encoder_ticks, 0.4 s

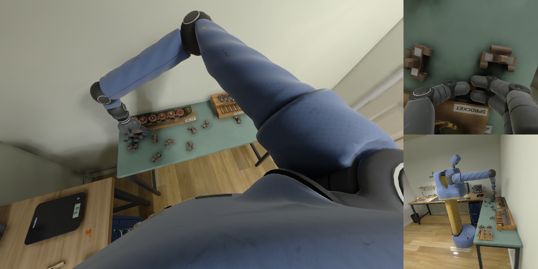R joints 92 -5 -113 89 -67 2 87, 653 239 803, 0 0 -100, -11 99 0, 1, tips 0 -14 158, 15 10 160, -15 10 160. Torso joints 725. Base. Head -16 57. Camera 125 -20 1527, 52 -15 -84, -27 -96 0
3091,1993,758,3058,1290,2071,3042,1,0,-14,158,15,10,160,-15,10,160,725,0,0,2048,1867,2696

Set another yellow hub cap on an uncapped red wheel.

3136,2001,757,3081,1291,2107,2943,0,0,-12,158,15,8,159,-15,9,159,724,0,0,2048,1867,2696
